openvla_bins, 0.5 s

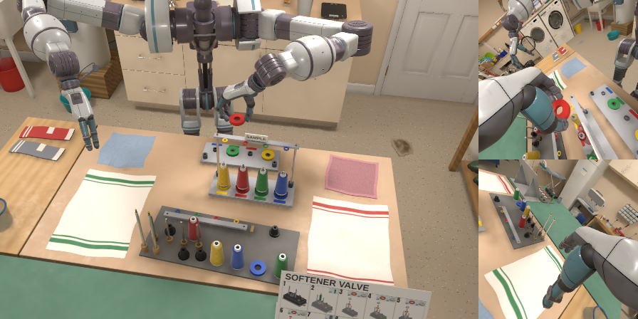R -538 -97 1585, 0 72 69, 38 64 -67, 119, tips 21 -14 152, 30 130 154, 6 130 155. L -10 -160 1606, -1 73 68, 98 14 -13, 50, tips 22 -19 153, 34 -88 155, 9 -91 155. Base. Camera 1372, 1 -72 -69

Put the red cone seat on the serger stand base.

128 128 128 128 128 128 255 128 128 128 128 128 128 128 128 128 156 85 199 128 127 127 75 128 128 128 128 128 128 128 128 128 128 128 128
